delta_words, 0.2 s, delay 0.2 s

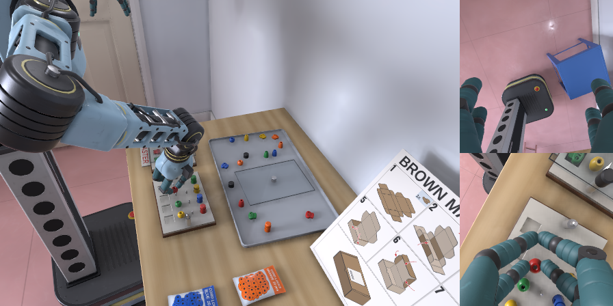R -147 606 590, -25 94 23, 68 0 74, 0, tips 19 -5 131, 19 9 130, -19 12 131, -19 -15 131. L -464 413 1332, 0 100 0, 100 0 7, 112, tips 19 66 131, 19 -66 131, -19 -66 131, -19 66 131. Base. Camera 660, 1 65 76, 100 -1 0

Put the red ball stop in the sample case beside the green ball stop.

R right 2 down 10 away 1t500502499i500497498m500494498r500505498 L right 0 B500500500
